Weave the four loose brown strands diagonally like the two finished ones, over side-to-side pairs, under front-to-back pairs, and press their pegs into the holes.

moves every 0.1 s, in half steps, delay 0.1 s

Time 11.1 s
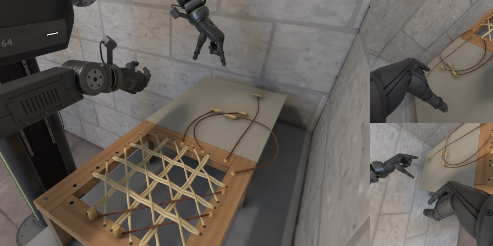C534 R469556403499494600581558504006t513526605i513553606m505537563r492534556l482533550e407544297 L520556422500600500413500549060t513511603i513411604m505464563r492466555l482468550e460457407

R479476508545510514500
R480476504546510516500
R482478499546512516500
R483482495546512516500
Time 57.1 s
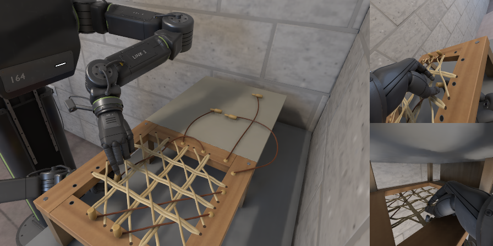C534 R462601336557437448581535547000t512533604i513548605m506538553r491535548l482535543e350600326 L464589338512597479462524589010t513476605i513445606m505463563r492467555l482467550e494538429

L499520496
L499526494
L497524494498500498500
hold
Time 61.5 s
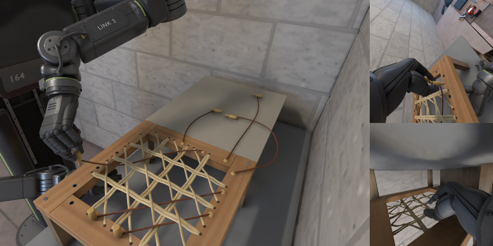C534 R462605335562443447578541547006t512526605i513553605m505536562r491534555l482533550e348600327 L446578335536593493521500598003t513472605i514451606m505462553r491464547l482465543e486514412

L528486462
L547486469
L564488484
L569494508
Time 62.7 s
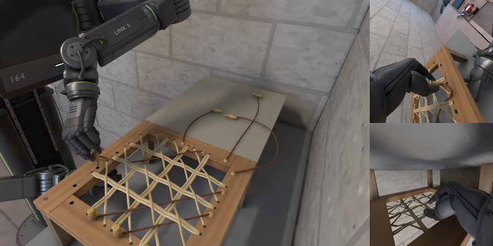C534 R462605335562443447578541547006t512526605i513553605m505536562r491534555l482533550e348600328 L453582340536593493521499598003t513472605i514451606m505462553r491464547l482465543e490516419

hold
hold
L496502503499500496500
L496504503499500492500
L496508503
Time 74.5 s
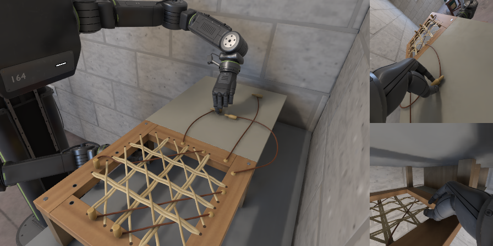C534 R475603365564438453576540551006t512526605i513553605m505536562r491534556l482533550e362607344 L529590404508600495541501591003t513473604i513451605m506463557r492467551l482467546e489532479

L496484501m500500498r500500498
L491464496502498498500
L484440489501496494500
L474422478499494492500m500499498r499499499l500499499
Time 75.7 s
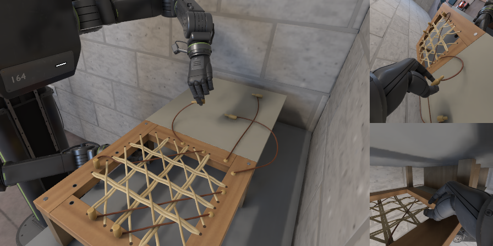C534 R474603365564438453576540551006t512526605i513553605m505536562r491534556l482533550e361607344 L511574387532595498521495598003t513473604i513451605m506462552r491465547l482465543e487522481

L398498409492470467500
L407506413490472469500
L419520423491474473500
L432538437492478477500
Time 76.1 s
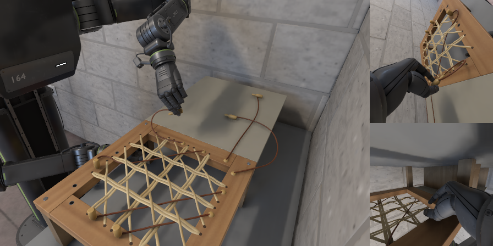C534 R475603365564438453576540551006t512526605i513553605m505536562r491534556l482533550e362607344 L495574373549587502505495600003t513473604i513451605m506462552r491465547l482465543e493520466

L442550448492482479500e515532383
L452552462493488485500e507520403
L467546478e500510431
L480538489e499510462
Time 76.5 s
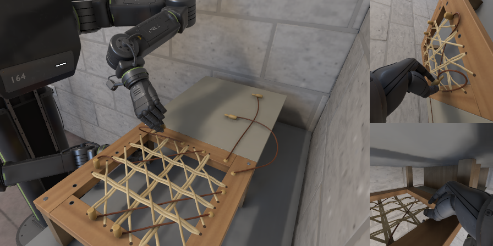C534 R475603364564439453576540551006t512526605i513553605m505536562r491534556l482533550e362607344 L485581363559581505493499600003t513473604i513451605m506462552r491465547l482465543e496525447

L485532497e500512480
L490524500
hold
L494508501
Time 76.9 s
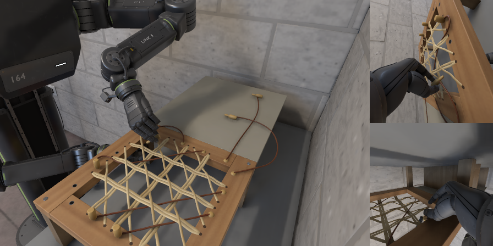C534 R474603364564438453576540551006t512526605i513553605m505536562r491534556l482533550e362607344 L483587362560580505492500600003t513473604i513451605m506462552r491465547l482465543e496527441

L490506500
L484508499
L482508499e496498478
L484502499501500506500e498488488
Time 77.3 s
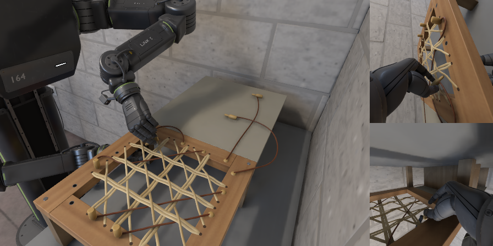C534 R474603364564438453576540551006t512526605i513553605m505536562r491534556l482533550e362607344 L481589362560580504492500600003t513473604i513451605m506462552r491465547l482465543e496528440

L487490498499500516500e499482508
L490482500499500527500e501482526
L492478501496500533500
L492480501496500535500
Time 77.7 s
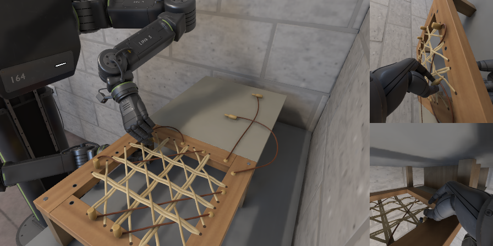C534 R474603364564438453576540551006t512526605i513553605m505536562r491534556l482533550e362607344 L479588362554584504492500600003t513473604i513451605m506462552r491465547l482465543e496526441

L490482500497500537500
L487484498497500537500
L487486498497500537500
L496490499498500531500
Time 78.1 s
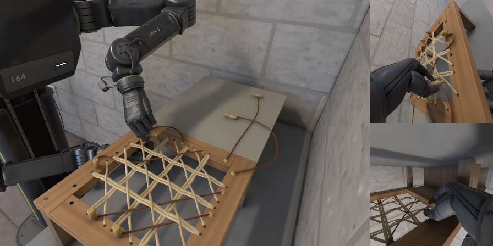C534 R474603364564438453576540551006t512526605i513553605m505536562r491534556l482533550e362607344 L477586362536593503492500600003t513473604i513451605m506462552r491465547l482465543e496524447

L509494502
L516496501
L513498502498500502500
hold
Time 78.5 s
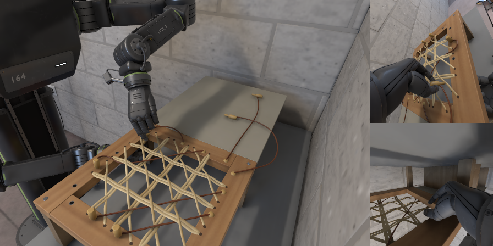C534 R474603364564438453576540551006t512526605i513553605m505536562r491534556l482533550e362607344 L477585362523597502492500600003t513473604i513451605m506462552r491465547l482465543e496524451

hold
hold
hold
hold
L498500500
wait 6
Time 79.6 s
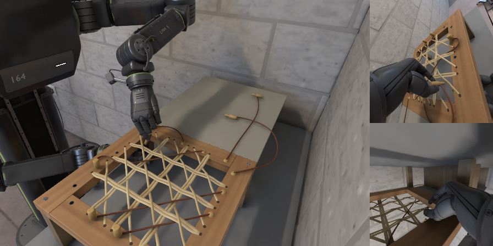C534 R474603364564438453576540551006t512526605i513553605m505536562r491534556l482533550e362607344 L478585362523597501492500600003t513473604i513451605m506462552r491465547l482465543e496524452

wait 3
R501496506497498496500 L501508506489492496500
R504494509493498497500 L502516510478484492500
R504494509493498497500 L503524514468480490500
L503524514463478488500
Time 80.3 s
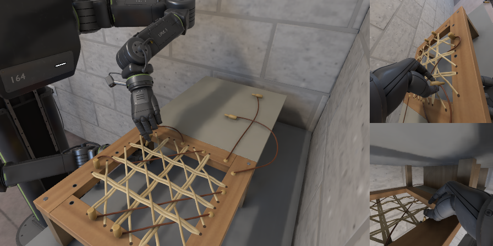C534 R475603365563437455576540551006t512526605i513553605m505536562r491534556l482533550e362607344 L479586362525597496487507599003t513473604i513451605m506462552r491465547l482465543e496527453

L503524516461478489500
L503524514463478488500e488570533
L499526504474484491500
L495528497
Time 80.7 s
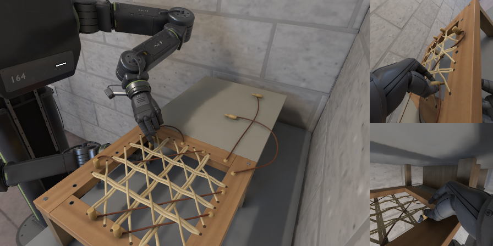C534 R475602366563436456576541551006t512526605i513553605m505536562r491534556l482533550e363607344 L480590364532592480476528593003t513473604i513451605m506462552r491465547l482465543e494538460

L493522493
hold
hold
hold
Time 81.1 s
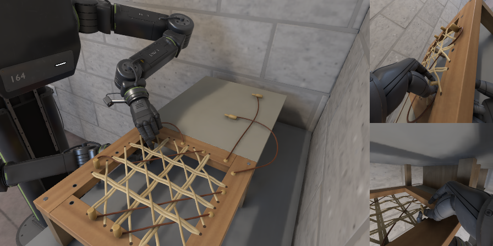C534 R475603366563436456576541551006t512526605i513553605m505536562r491534556l482533550e363607344 L480594363535591477475533591003t513473604i513451605m506462552r491465547l482465543e494544460

hold
hold
hold
hold
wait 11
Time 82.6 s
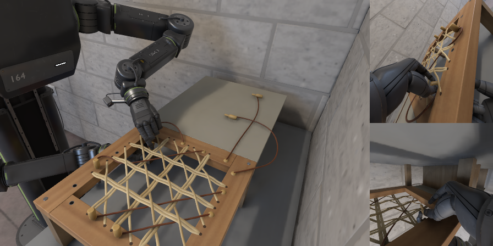C534 R475603366563436456576541551006t512526605i513553605m505536562r491534556l482533550e363607344 L480594363535591477475532591003t513473604i513451605m506462552r491465547l482465543e494544460

hold
hold
hold
hold
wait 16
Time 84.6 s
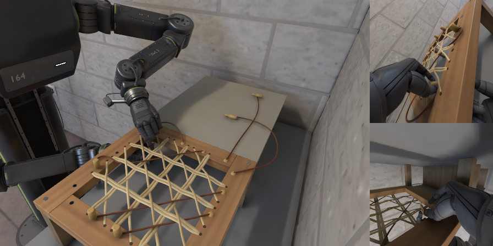C534 R475603366563436456576541551006t512526605i513553605m505536562r491534556l482533550e363607344 L480594363535591477475532591003t513473604i513451605m506462552r491465547l482465543e494544460

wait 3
R504496491
R511492484498498498500
R514488479
R513490481
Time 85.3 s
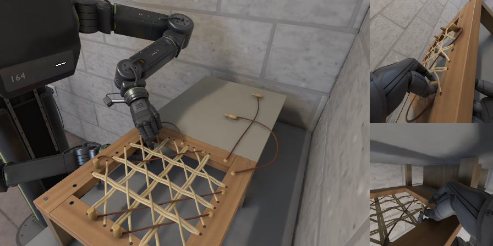C534 R476602365563436456576540551006t512526605i513553605m505536562r491534556l482533550e364607343 L480594363535591477475532591003t513473604i513451605m506462552r491465547l482465543e494544460

R508492486500500498500
hold
hold
Rt500503500i500498500
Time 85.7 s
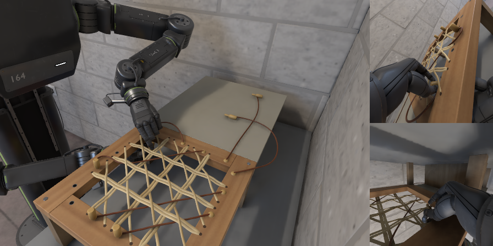C534 R478601362563435457576540551006t512526605i513553605m505536562r491534556l482533550e365607341 L480594363535591477475532591003t513473604i513451605m506462552r491465547l482465543e494544460

Rt500505500i500496500
Rt500505500
Rt500505500i500495500
Rt500505500i500496500
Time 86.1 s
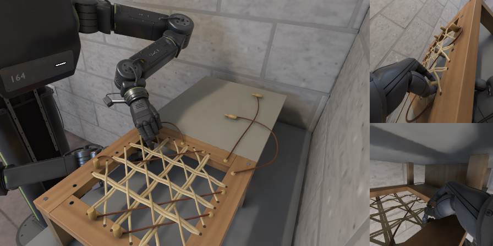C534 R478601362563435457576540551000t512530605i513550605m505537562r491534556l482533550e365607341 L480594363535591477475532591003t513473604i513451605m506462552r491465547l482465543e494544460

Rt500505500i501495500
Rt500503499i500497499
Rt501507497i501493497m500500498r500500498l500500499
Rt502509496i502491496m500500497l500500498
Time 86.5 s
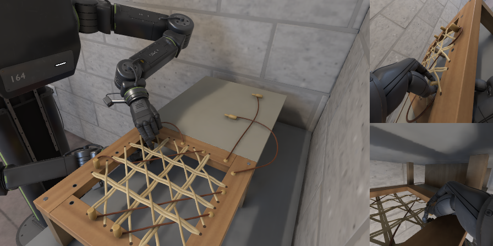C534 R478601362563435457576540551000t512532605i513548606m505537562r491534555l482533550e365607341 L480594363535591477475532591003t513473604i513451605m506462552r491465547l482465543e494544460

Rr500500497
Rt501510497i501491497m500500497l501500498
Ri501491497r500500498l501500498
Rm500500497r500500498
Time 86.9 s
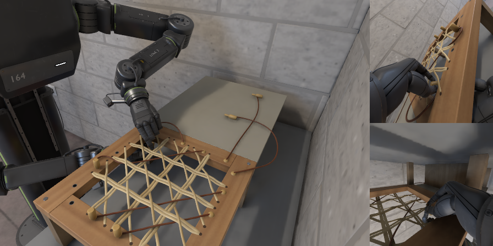C534 R478601362563435457576540551000t512533604i513547605m505537559r491534553l482533547e365607341 L480594363535591477475532591003t513473604i513451605m506462552r491465547l482465543e494544460

hold
Rm500500497r500500498l500500498
hold
hold
Rm500500498r500501498l500501499
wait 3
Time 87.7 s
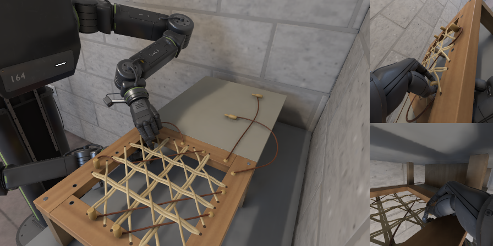C534 R478601362563435457576540551000t512533605i513547605m505537553r492535548l482534544e365607341 L480594363535591477475532591003t513473604i513451605m506462552r491465547l482465543e494544460

Rt502509497m500501499r500501499l500501499
hold
hold
hold
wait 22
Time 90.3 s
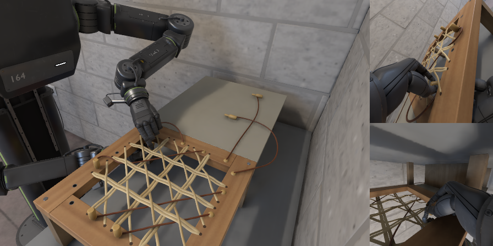C534 R478601362563435457576540551000t513533605i513547605m505538553r492536548l482535543e365607341 L480594363535591477475532591003t513473604i513451605m506462552r491465547l482465543e494544460

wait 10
Rt501507498i501493498
Rt500503499i500498499
Rt500499500i500501500
Rt500499500i500501500
Rt500498500i500502500
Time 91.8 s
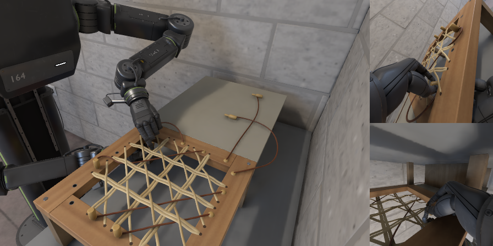C534 R478601362563435457576540551000t512532605i513548605m505538553r492536548l482535543e365607341 L480594363535591477475532591003t513473604i513451605m506462552r491465547l482465543e494544460

Rt500498500
Rt500494500i499505500m500500501r500500501l500499501
Ri499504500m500500502r500499504l500500502
Rm500499506r500499503l500499503
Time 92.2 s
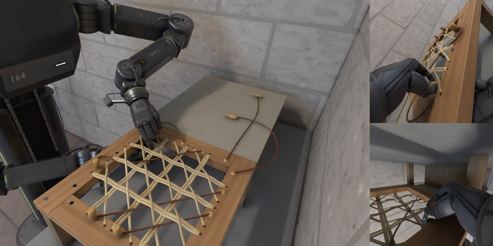C534 R478601362563435457576540551002t512529605i513551605m505538553r492536548l482535543e365607341 L480594363535591477475532591003t513473604i513451605m506462552r491465547l482465543e494544460

Rm500497505r500498503l501498503
Rm500499506r500498503l501498504
Rm500501503
Rm500501503r500500502
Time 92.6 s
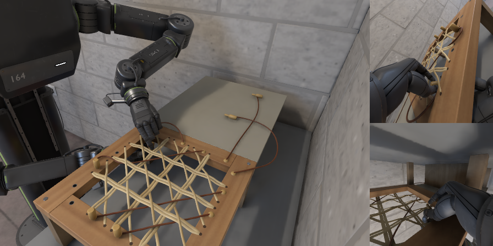C534 R478601362563435457576540551007t512525605i513554605m506536559r492533552l482533547e365607341 L480594363535591477475532591003t513473604i513451605m506462552r491465547l482465543e494544460

Rl500500501
Rr500501501l500500501
Rm500500501l500500501
Rr500500501
Rr500500501
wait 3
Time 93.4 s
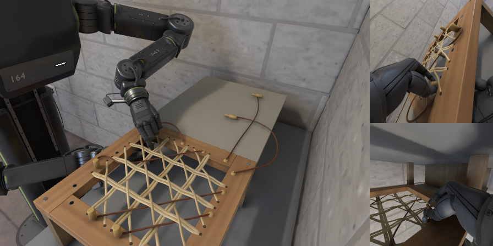C534 R478601362563435457576540551007t512525605i513554605m506536562r492533555l482533550e365607341 L480594363535591477475532591003t513473604i513451605m506462552r491465547l482465543e494544460

hold
hold
hold
hold
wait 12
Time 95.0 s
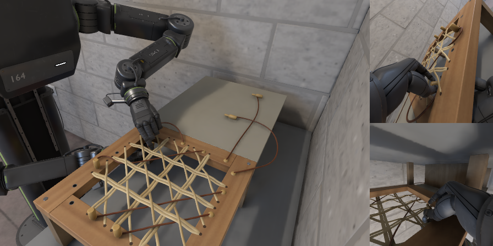C534 R478601362563435457576540551007t512525605i513554605m506536562r492533555l482533550e365607341 L480594363535591477475532591003t513473604i513451605m506462552r491465547l482465543e494544460

hold
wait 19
R500500498t500504500i500497500
Rt501506500i501495500
Ri501494500
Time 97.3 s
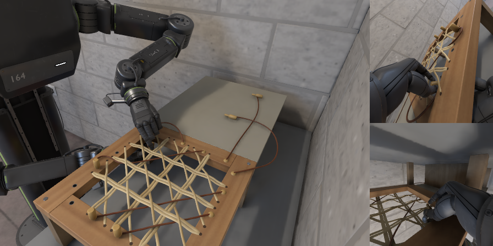C534 R478601362563435457576540551006t512526605i513553605m506536562r492533555l482533550e365607341 L480594363535591477475532591003t513473604i513451605m506462552r491465547l482465543e494544460

Rt500506500i501494500
Rt500505500i501494500
Rt500502500i500496500
Rt501505498i501494498
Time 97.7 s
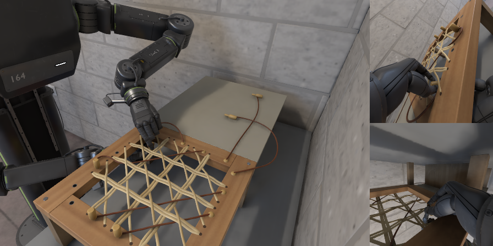C534 R478601362563435457576540551000t513531605i514548606m506537562r492533555l482533550e365607341 L480594363535591477475532591003t513473604i513451605m506462552r491465547l482465543e494544460

Rt501510496i501490496m500500497r500500498l500500498
Rl501500498
Rt501511496i502491496r500500497
Rt500506499i501496499m500500497l501500498
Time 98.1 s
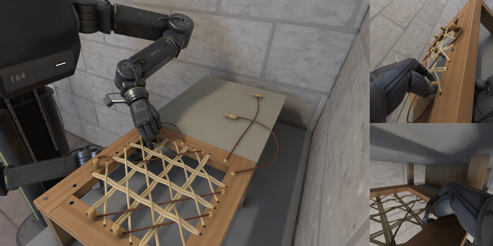C534 R478601362563435457576540551000t513535604i514543605m506537560r492533554l482533548e365607341 L480594363535591477475532591004t512473604i513451605m506462552r491465547l482465543e494544460

Rt499503499i500498499r500500498l500500498
Ri500499500
Rt500503499r500501499l500501499
hold
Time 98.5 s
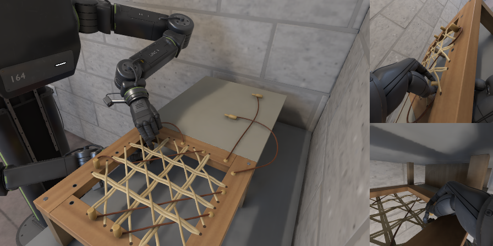C534 R478601362563435457576540551000t512535604i514543605m506537557r492533552l483533546e365607341 L480594363535591477475532591004t512473604i513451605m506462552r491465547l482465543e494544460

Rl500501500
hold
hold
hold
Rt501501499i500499499m500500501r499500501l500500501
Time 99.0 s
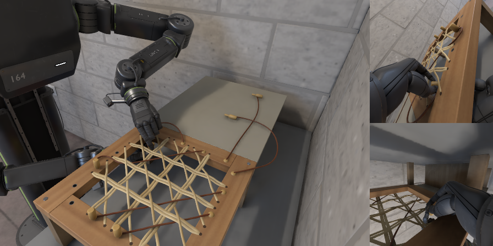C534 R478601362563435457576540551000t512535604i514544605m506537557r492534551l482534546e365607341 L480594363535591477475532591004t512473604i513451605m506462552r491465547l482465543e494544460

Rt500495500i499505500m500500503r500500502
Rt500491500i498509500m500500505r500499503l500500501
Rl500500501
Rr500500502l500500501
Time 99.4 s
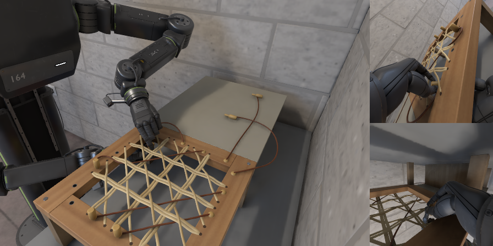C534 R478601362563435457576540551000t513530604i514548605m506536560r492534553l482534547e365607341 L480594363535591477475532591004t512473604i513452605m506462552r491465547l482465543e494544460

R498498500l500500501
Ri500501500r500500501l500500501
R496498501l500500501
R493502507l500499502
R486506515500500502500
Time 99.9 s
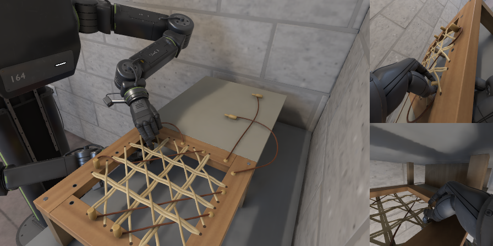C534 R478601362563435457576540551006t513526604i513553605m506537562r492533555l482534549e365607341 L480594363535591477475532591004t513473604i513452605m506462552r491465547l482465543e494544460

R481508520
R480508522501500504500
R485506517
hold
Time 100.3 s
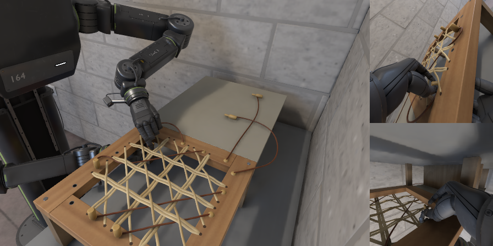C534 R476602365563436457576541551006t513526604i513553605m506537562r492533555l482533550e363607343 L480594363535591477475532591004t513473604i513452605m506462552r491465547l482465543e494544460

hold
hold
hold
hold
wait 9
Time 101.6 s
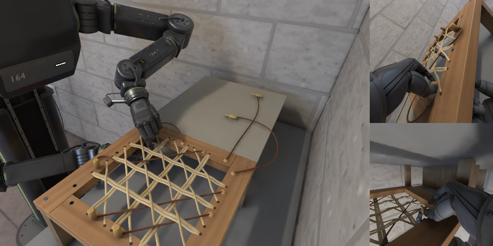C534 R475603366564436457575541551006t513526604i513553605m506537562r492533555l482533550e363607344 L480594363535591477475532591004t513473604i513452605m506462552r491465547l482465543e494544460

hold
hold
hold
hold
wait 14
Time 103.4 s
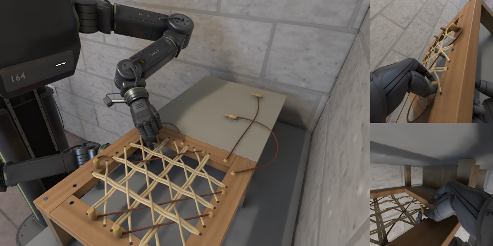C534 R475603366564436457575541551006t513526604i513553605m506537562r492533555l482533550e363607344 L480594363535591477475532591004t513473604i513452605m506462552r491465547l482465543e494544460

hold
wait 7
L498498500500498498500
R498498498504504497500 L497498496502492489500
R498498498506506497500 L495496495505484483500
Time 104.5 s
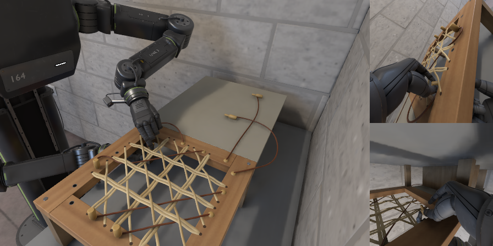C534 R475603366564436457576541551006t513526604i513553605m506537562r492533555l482533550e363607344 L480594363535591477474533591004t513473604i513452605m506462552r491465547l482465543e494544460

R498498500506506497500 L495496495505486483500
R498498500
hold
hold
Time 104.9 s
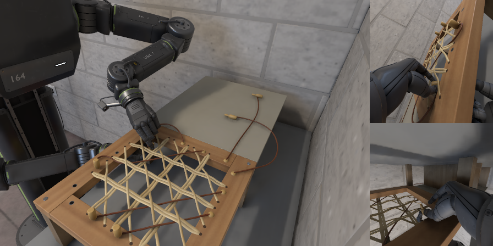C534 R475602366562437453578539550006t513526604i513553605m506537562r492533555l482533550e363607345 L480593363544588482471533590004t513473604i513452605m506462552r491465547l482465543e494546454

hold
hold
hold
hold
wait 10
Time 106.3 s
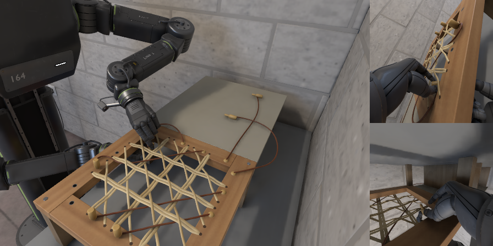C534 R475602366562437453578539550006t513526604i513553605m506537562r492533555l482533550e363607345 L480593363544588482471533590004t513473604i513452605m506462552r491465547l482465543e494546454

hold
hold
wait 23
R504496491500500498500
R511492482
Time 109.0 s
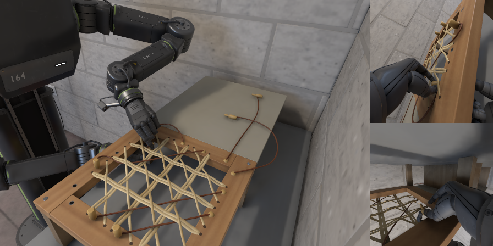C534 R475602366562437453578539550006t513526604i513553605m506537562r492533555l482533550e363607345 L480593363544588482471533590004t513473604i513452605m506462552r491465547l482465543e494546454

R516490477
R514490479499500496500
R510494486
hold
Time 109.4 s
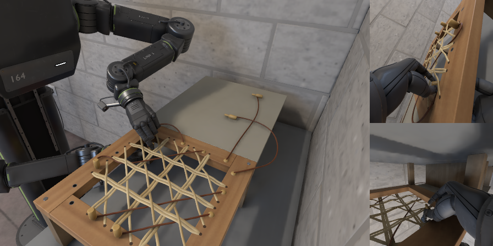C534 R478601362561436453578538549006t513526604i513553605m506537562r492533555l482533550e365607343 L480593363544588482471533590004t513473604i513452605m506462552r491465547l482465543e494546454

R500498498
Rt500502500i500498500
Rt500504500i500496500
Rt500504500
Rt500504500i501496500
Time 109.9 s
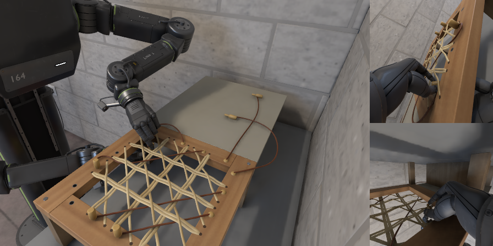C534 R478601362560435453578537549004t513527604i513551605m506537562r492533555l482533550e366607342 L480593363544588482471533590004t513473604i513452605m506462552r491465547l482465543e494546454

Rt500504500i501496500
Rt500504500i501496500
Rt500500499i500499500
Rt500504498i500495498l501500499
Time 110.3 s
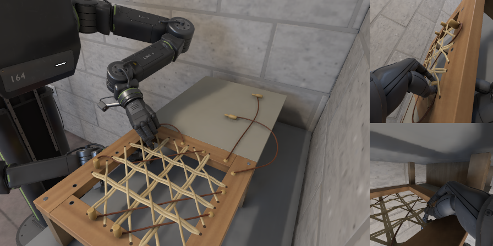C534 R478601362560435453578537549000t513531605i514548606m506537562r492533555l482533550e366607342 L480593363544588482471533590004t513473604i513452605m506462552r491465547l482465543e494546454

Rt501508497i501491496m500500497r500500498l501500498
Ri501492497
Rt501507498i501495498r500500497l500500498
Rt501504499i501498499m500500497l500500498
